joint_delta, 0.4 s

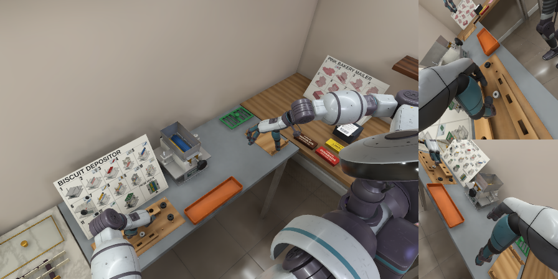R joints 79 77 -76 135 62 -56 34, 506 -244 1085, 0 -1 -100, 87 49 0, 112, tips 21 -9 153, 33 121 156, 9 125 155. L joints 33 56 -27 92 93 -74 -81, 605 391 894, 17 0 -99, 0 100 0, 19, tips 24 -31 133, 25 -86 135, 9 -54 92. Torso joints 555. Base. Camera 27 564 2052, 50 -47 -73, -66 -75 4

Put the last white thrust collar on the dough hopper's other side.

R500500500500500500500501t500500499i501506498m500500500 L496501499502496505499500t500500500i501500500m500500500 B500500500
